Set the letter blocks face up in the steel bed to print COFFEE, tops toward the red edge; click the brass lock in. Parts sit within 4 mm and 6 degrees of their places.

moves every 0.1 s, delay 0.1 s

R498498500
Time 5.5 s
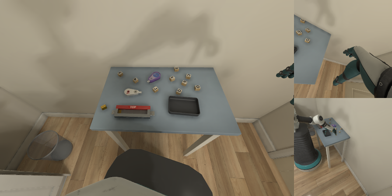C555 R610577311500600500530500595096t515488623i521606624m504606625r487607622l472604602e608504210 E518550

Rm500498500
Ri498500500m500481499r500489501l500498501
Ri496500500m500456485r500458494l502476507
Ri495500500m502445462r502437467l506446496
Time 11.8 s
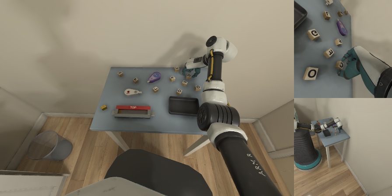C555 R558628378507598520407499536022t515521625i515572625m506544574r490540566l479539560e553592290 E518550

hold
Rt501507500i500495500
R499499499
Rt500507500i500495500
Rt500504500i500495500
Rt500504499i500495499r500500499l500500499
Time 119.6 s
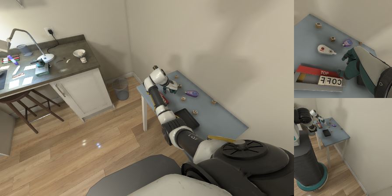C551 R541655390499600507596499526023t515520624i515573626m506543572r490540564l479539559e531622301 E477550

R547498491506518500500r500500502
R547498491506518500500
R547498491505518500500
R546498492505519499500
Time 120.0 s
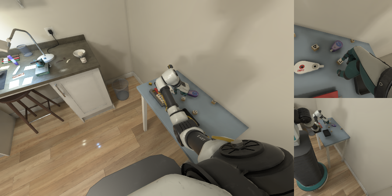C551 R560654388500599516600499502023t515520624i515573626m506543574r490540566l479539560e544623301 E477550

R545498492506518499500
R545499492506518499500
R546498491506518498500
R546498492505518498500
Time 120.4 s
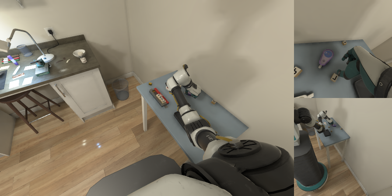C551 R579655385506597523597500476023t515520624i515573626m506543574r490540566l479539560e556621300 E477550

R546498492505518498500
R546498492505518497500
R546498492505518497500
R546499492505518497500
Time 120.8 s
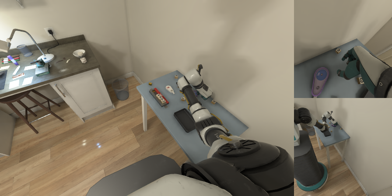C551 R598654383515595527588500452023t515520624i515573626m506543574r490540566l479539560e565617301 E477550

R544501493505518496500
R538507494504516496500
R529513495503512497500
R517515496501507498500
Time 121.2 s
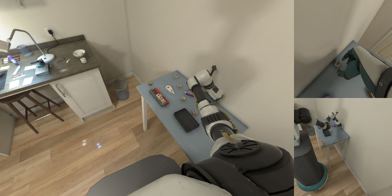C551 R616656381526592528573500432023t515520624i515573626m506543574r490540566l479539560e570612305 E477550

R506513497500503499500
R500508498
hold
hold
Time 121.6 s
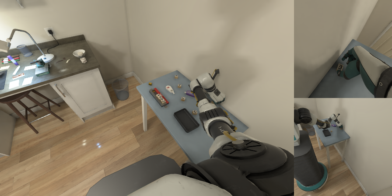C551 R622662380530592527568499427023t515520624i515573626m506543574r490540566l479539560e568610308 E477550

hold
R498502500501501500500
R498506500
R498509500500501500500
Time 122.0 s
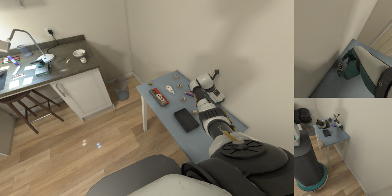C551 R621663380530591528568500427023t515520624i515573626m506543574r490540566l479539560e567610308 E477550

R499509499
R499506498
R499503498
hold
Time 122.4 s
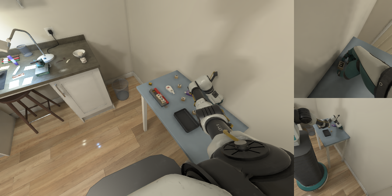C551 R621667380530591527568499426023t515520624i515573626m506543574r490540566l479539560e564609310 E477550

R499498498
hold
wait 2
Rt500505500i500494500
hold
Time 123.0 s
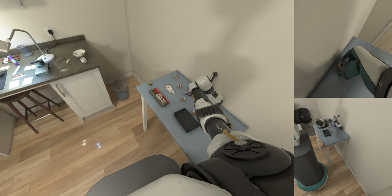C551 R621668380530591527568500426023t515520624i515573626m506543574r490540566l479539560e564609311 E477550

Rt500505500i500494500
Rt500504500i500495500
Rt500504500
Rt500501499i500497499
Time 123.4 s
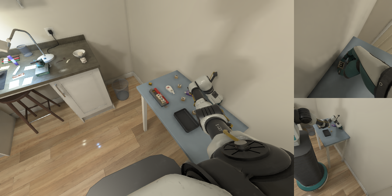C551 R621668380530591527568499426014t515526624i515566626m506543574r490540566l479539560e564609311 E477550

Rt501507498i501492497m500500499r500501498l500500499
Rt501512497i502487496m500500497r500500497l501500497
R499492498t501514496i502486496r500500497
R499483498i502487497m500500497r500500497l501501497
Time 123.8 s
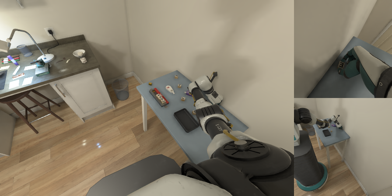C551 R621668380530591527568499426011t515527624i515564625m506543573r490540565l479539559e564608311 E477550

R494474499500498500500m500500497r500500497
R484468501500494500500t501513497i502487496m500500497r500500497l500500498
R470471503499489499500m500500497r500500497l500500498
R459481505499485498500
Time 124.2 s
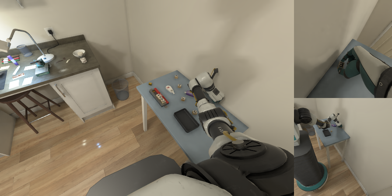C551 R618659381529591528570500429011t515528624i516564625m507544569r490540561l479540555e568611307 E477550

R451491507499482498500m500500497r500501497l500501498
R449495508499481499500
R449498508499481499500m500500497l500501498
R450499508499481498500r499501498l500501498
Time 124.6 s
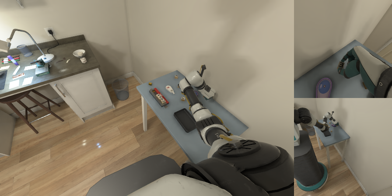C551 R600654384524591533585497447011t515528624i516563625m507544566r491541558l479541553e564618301 E477550

R450499508499481498500
R450498508500481498500m500501498r499501499
R450498508500482498500
R449499508500481498500m500501499r500502500
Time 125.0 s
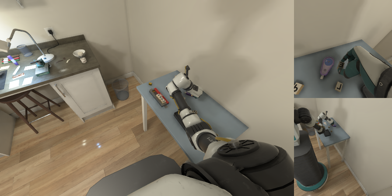C551 R580654387517591537596494472011t515528624i516563625m507544564r490542556l478542551e554624297 E477550

R450499509500481498500
R450499508500481498500
R450498508500481499500
R450498508501481499500
